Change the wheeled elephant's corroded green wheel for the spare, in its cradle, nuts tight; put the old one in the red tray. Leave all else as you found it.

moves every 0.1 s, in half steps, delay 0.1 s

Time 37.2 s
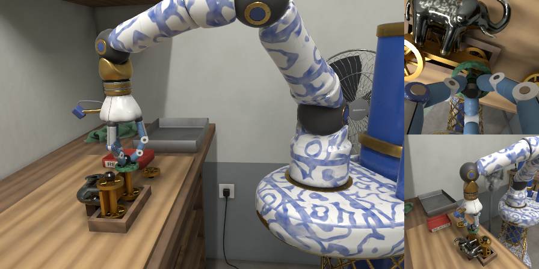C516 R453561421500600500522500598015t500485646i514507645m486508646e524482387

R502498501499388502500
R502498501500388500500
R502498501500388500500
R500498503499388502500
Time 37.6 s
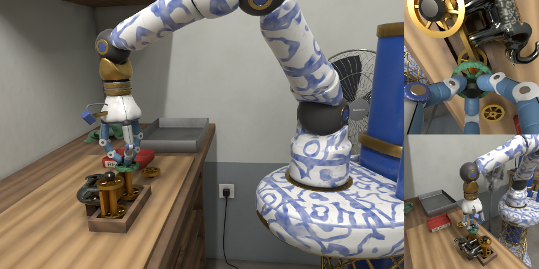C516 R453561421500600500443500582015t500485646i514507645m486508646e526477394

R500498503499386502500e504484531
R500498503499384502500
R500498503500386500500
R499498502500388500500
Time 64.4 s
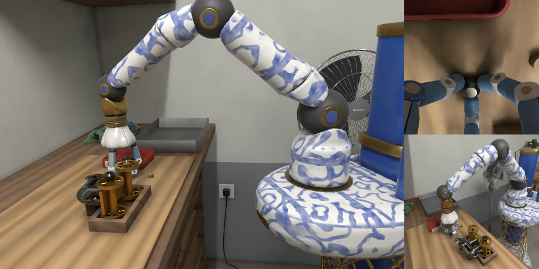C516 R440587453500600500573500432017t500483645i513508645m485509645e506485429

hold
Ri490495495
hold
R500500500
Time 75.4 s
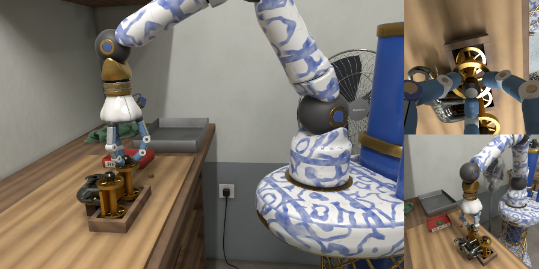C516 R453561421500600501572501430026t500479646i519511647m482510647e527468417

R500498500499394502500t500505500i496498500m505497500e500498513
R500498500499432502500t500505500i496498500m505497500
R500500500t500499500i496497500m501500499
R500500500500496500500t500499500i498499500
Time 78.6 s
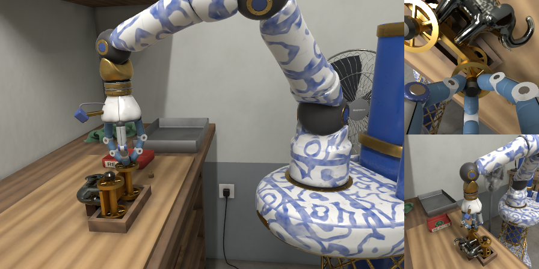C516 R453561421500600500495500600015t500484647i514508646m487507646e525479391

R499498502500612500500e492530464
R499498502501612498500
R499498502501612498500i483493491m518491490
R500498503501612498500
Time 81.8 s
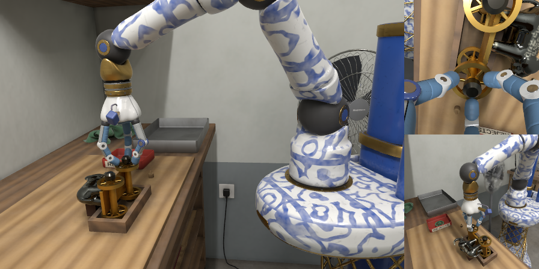C516 R453561421500600500406500533032t500475647i521512647m479512646e526474400

R500500500500386500500
R500502500500386500500
R500500500498388499500
R500498500497386500500
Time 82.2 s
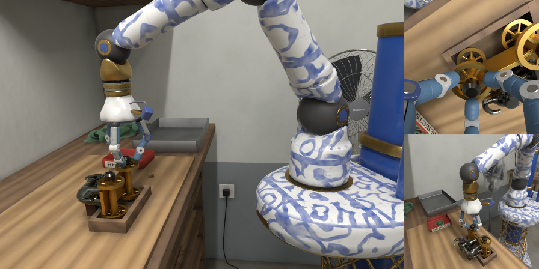C516 R453562421500600500412500453032t500475647i521512647m479512646e527471406

R500498500499386502500
R500498500499386502500e503494520
R500500500500386500500
R501500498499386502500
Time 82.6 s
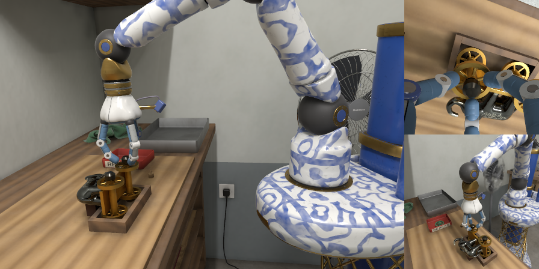C516 R453561421500600500476500403032t500475647i521512647m479512646e527469411

R500500500499386502500
R502500501499386502500t500503500i498498500m501499501
R500500500499386502500t500506500i496497500m503498501
R500498500499386502500m504497500e499498514
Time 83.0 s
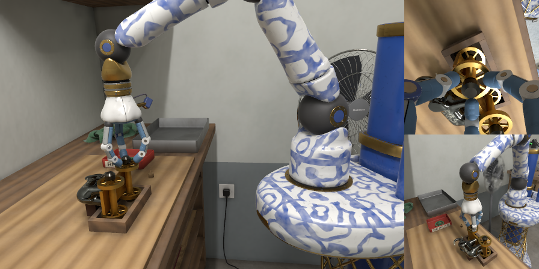C516 R453561421500600500556500417031t500477647i520512647m479512647e527468416

R500498500499386502500t500506500i495498500m505497500
R500500500499394502500t500506500i495498500m505497500
R500500500500434500500t500501500i495498500m505497500
R500500500500474500500i495497500m505497500
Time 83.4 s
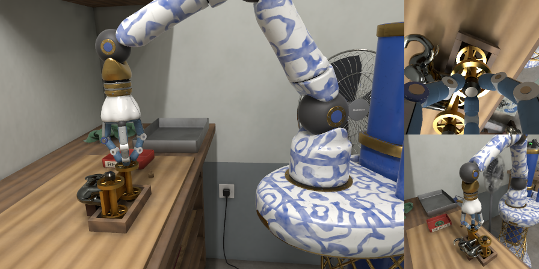C516 R452561422500600500598501479019t500483647i515509647m484509647e527468420

Rt500505498i497497498m504498498
Rt500511496i491494495m508495495
Rt500513494i488492492m511494493
Rt500511495
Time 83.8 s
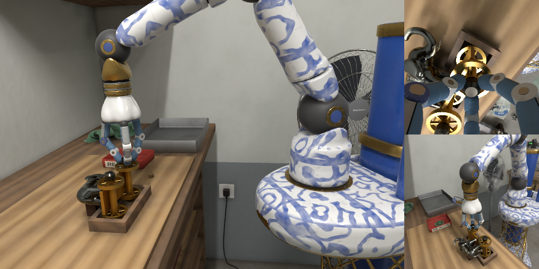C516 R452561421500600500599500485016t500484647i514509647m486508647e527468420

R500498500500508500500t500511495i488491493m511493494
R500498500500546500500
R502498501501588498500
R503498500501606498500t500512495i487490492m512491493
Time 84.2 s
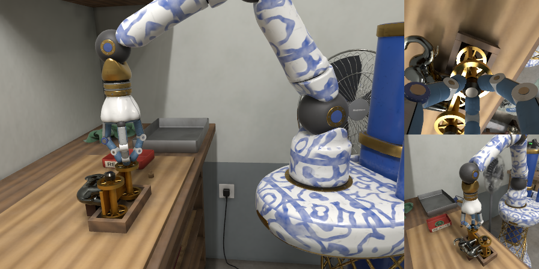C516 R452561421500600500593501463015t500484647i514509647m487509646e527468420

R500498500501610498500t500513494i486490491m513490492e501504476
R502498501501612498500t500514493i484489490m514490491
R502498501501612498500
R502498501501612498500
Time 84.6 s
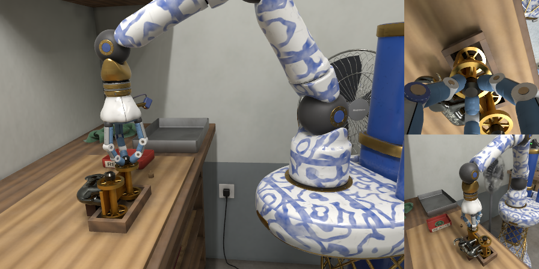C516 R452562421500600500537500407015t500484647i513508646m487508646e527469415

R502498501501612498500i485489490
R502498501501612498500
R503498500501612498500e499506472
R503498500501610498500
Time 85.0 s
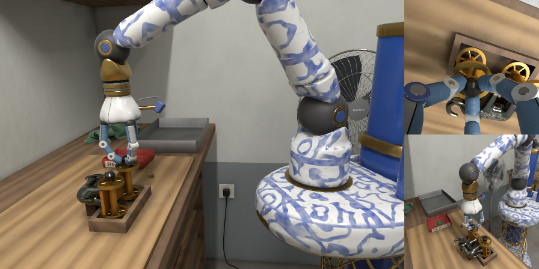C516 R452562421500600500458500409015t500485647i513508646m487509646e527470412

R503498500501612498500
R502498501500612500500
R502498501500612500500m514488491
R503498500501612498500e499512469
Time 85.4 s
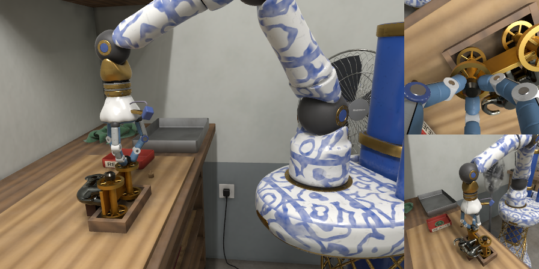C516 R453562421500600500405500469015t500485647i513508646m487509646e527471406

R501498498501612498500
R501498498501612498500
R502498501500612500500e497514468
R503498500500612500500
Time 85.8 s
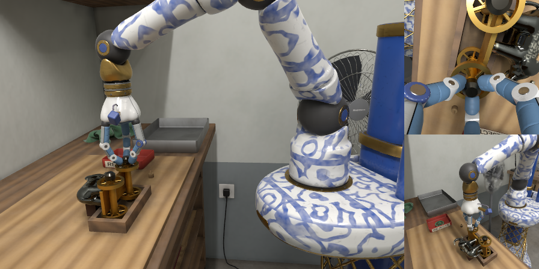C516 R453562421500600500412500548015t500485647i513508646m487508646e526474400

R501498498500612500500
R500498500501612498500
R500498500501612498500e493526462
R500498500500612500500i485488490m512488491
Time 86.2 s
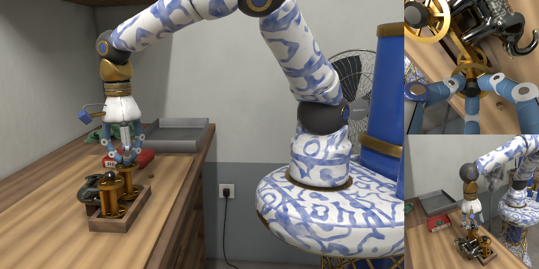C516 R453562421500600500475500597015t500484647i513508646m487508646e525477393

R501498498500612500500
R500498500500612500500e492530464
R500498500501612498500
R500498500501612498500
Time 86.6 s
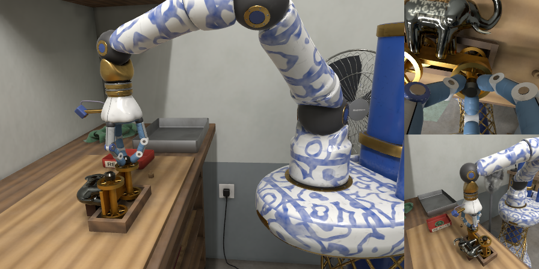C516 R453562421500600500554501584015t500484647i513508646m487508646e524483386

R500498500500610500500
R500498500500610500500e490536470
R500498500500612500500
R499498502501612498500
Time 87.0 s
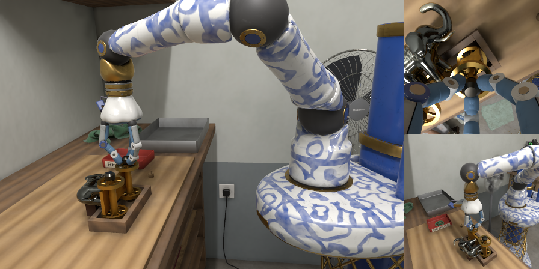C516 R453562421500600500598500519015t500484647i513508646m487508646e522490379

R499498502501608498500t500511495i489491493m509491494
R499498502500580500500t500504498i496497498m503497498e491528486
R500498503500548500500t500499500i501500500m499500500
R500498503500522500500t500498500i501500500m499500500
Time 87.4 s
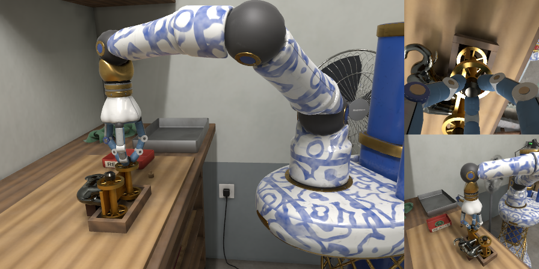C516 R453562421499600501589501454016t500484647i514508647m486509646e520497375

Rt500498500i502501500m499500500
Rt500498500i502501500m498500500
R500500500500492500500t500495500i505502500m495502500
R500500500500454500500t500494500i505503500m493503500
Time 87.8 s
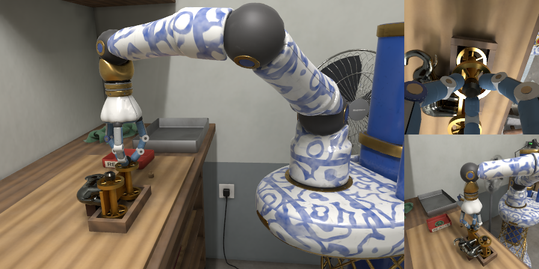C516 R453562421500600501586501450022t500481647i516510647m484510647e520498375

R500500500500412500500m495503500
R502498501500392500500m498501500e510468520
R502498501500388500500
R500500500500386500500i501500500
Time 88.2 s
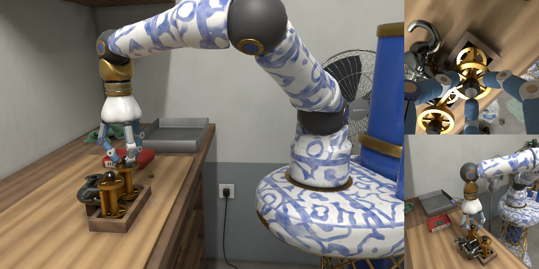C516 R453562422500600500600500510032t500476647i520512647m478512647e521493377

R500500500500388500500
R501498498500388500500e511468526
R501498498499386502500
R500500500499388502500
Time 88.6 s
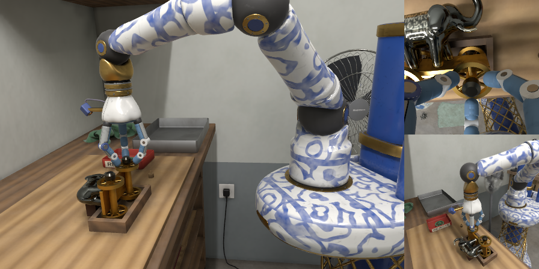C516 R453562421500600500560500580033t500476647i521512647m479512647e523485383

R499500502500388500500
R500498500500388500500e507476530
R500498500499386502500
R500500500499388502500
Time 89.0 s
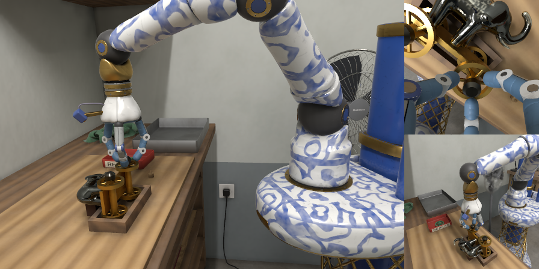C516 R453562421500600500482500598033t500475647i521512647m479512647e525479390

R500500500499388502500
R500498500500388500500e504482531
R502498501500388500500
R500500500500386500500
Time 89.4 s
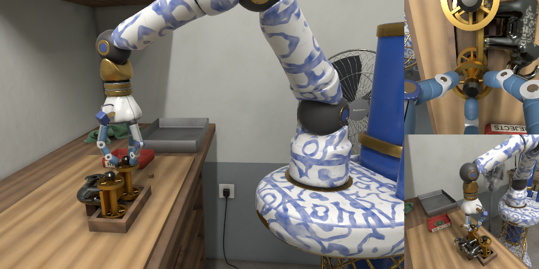C516 R453562421500600500416500554033t500475647i521512647m479512647e526475398

R500500500499388502500
R500500500499388502500e502490524
R500500500498386499500
R500500500500386500500
